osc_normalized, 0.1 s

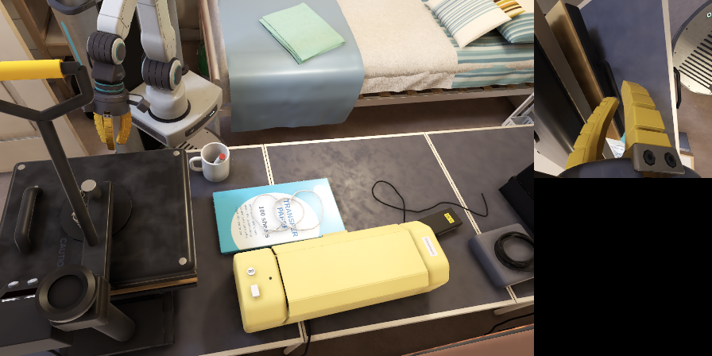R 181 -306 145, 16 -40 -90, -63 67 -40, 17. Camera 782 -585 886, -24 50 -83, 82 56 10

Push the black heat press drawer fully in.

[0.001, 0.002, -0.001, -0.009, -0.004, 0.008, -0.13]
